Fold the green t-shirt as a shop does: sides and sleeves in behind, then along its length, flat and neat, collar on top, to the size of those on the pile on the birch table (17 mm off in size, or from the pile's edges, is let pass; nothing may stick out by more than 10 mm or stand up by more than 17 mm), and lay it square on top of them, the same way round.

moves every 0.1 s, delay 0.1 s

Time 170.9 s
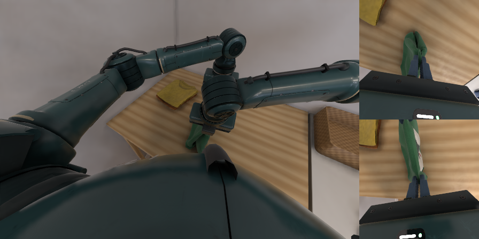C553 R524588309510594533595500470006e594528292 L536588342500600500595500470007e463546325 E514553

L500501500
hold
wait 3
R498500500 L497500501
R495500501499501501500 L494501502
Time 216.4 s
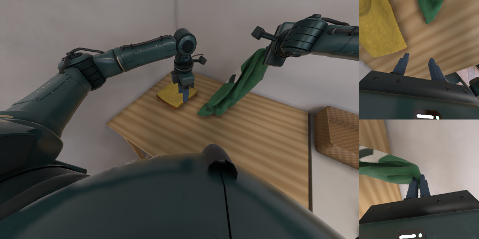C553 R585552376527547584514412545007e617517271 L504591352500600500532500405049e434546325 E514553

L512502496501497498500
L513503495501497498500
L514503495501497498500
L515504496501497498500
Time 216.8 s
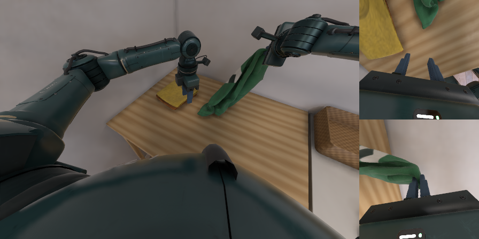C553 R585552376527547584514412545007e617517271 L509592351502600502535501406046e437547325 E514553

L517504496501497497500
L518505496501496497500
L518505496501496497500
L518506496502496497500e510502500
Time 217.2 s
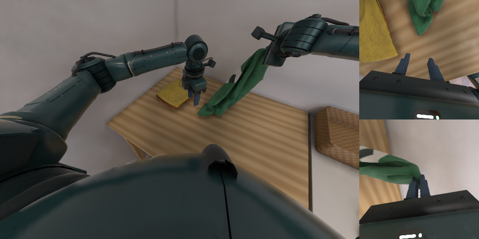C553 R585552376527547584514412545007e617517271 L516594349506600503540501408046e441549326 E514553

L519507497502495497500e511501500
L519507498502495497500
L519508498502496497500
L519508499501496496500
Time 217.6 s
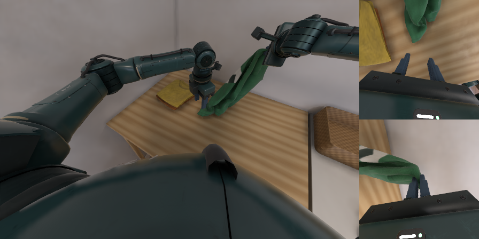C553 R585552376527547584514412545007e617517271 L524597348510599507547501411046e446550326 E514553

L518508500501495496500
L517509501502495497500
L517510501502496498500
L516510502501497498500
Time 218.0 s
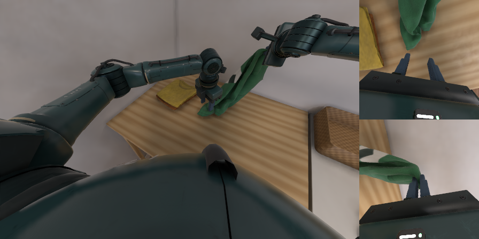C553 R585552376527547584514412545007e617517271 L532601348514598510553501415046e452553325 E514553

L516510503501498498500
L516511504501498498500
L516511505501497498500
L515511505501497498500
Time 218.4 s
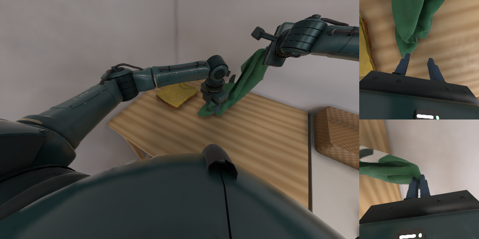C553 R585552376527547584514412545007e617517271 L540605349516598512556501417046e458555324 E514553

L513512505501498498500
L512512506501499498500
L512511506501498499500
L511510506501498499500
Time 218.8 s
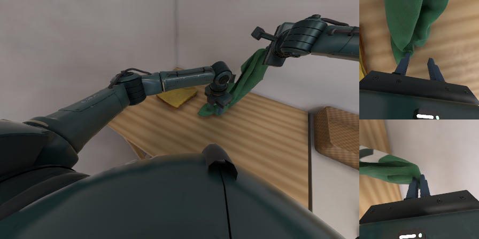C553 R585552376527547584514412545007e617517271 L546610352519597514559500419046e463558322 E514553

L510510505501498499500
L508510506501499499500
L508509505501499499500
L506507505501499499500
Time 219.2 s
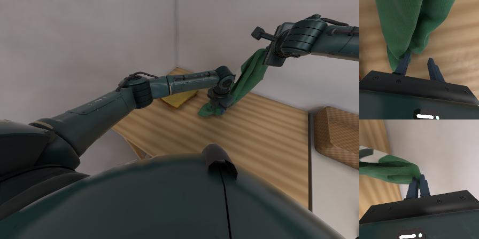C553 R585552376527547584514412545007e617517271 L550615354519597515561500421046e469559320 E514553

L505505504501499499500
L503503503
hold
hold
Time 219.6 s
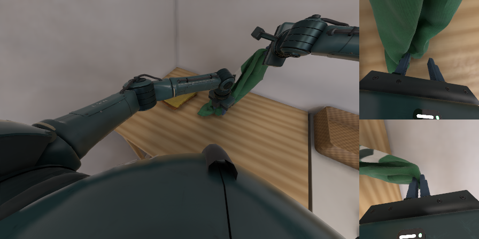C553 R585552376527547584514412545007e617517271 L552617356520597517562500421046e471560319 E514553

hold
hold
L501502500
L502504500
L502506500
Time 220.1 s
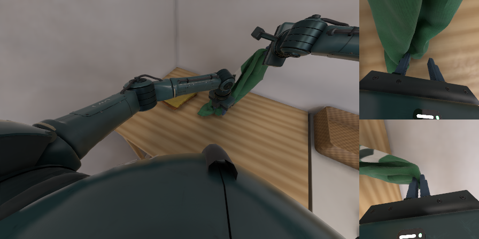C553 R585552376527547584514412545007e617517271 L553618356520596517562500421046e471560319 E514553

L503507500
L503508500
L504508500
L504508500499500500500
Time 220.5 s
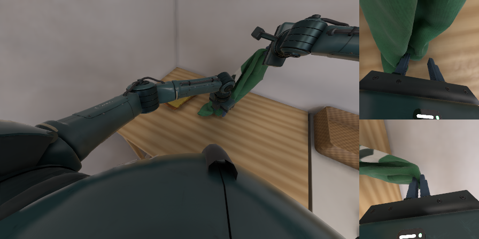C553 R585552376527547584514412545007e617517271 L554621356520597517562500421046e473561318 E514553

L503508500
L502506500
L502505500
hold
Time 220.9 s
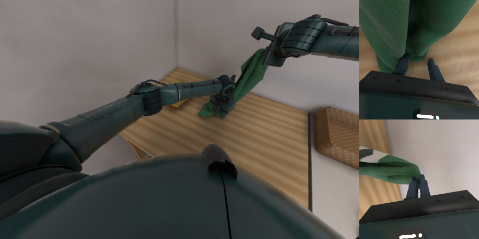C553 R585552376527547584514412545007e617517271 L555624356520597516562500421046e476563316 E514553

hold
L500500500500499500500
hold
hold
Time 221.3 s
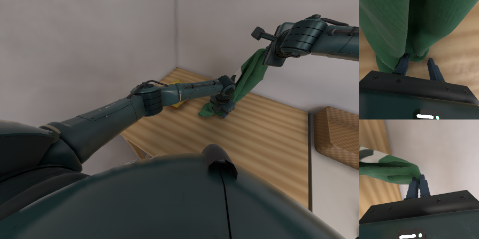C553 R585552376527547584514412545007e617517271 L555624356520597516562500422046e476563316 E514553

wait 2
L500501500
L500502500
L500503500
L500503500
L501503500
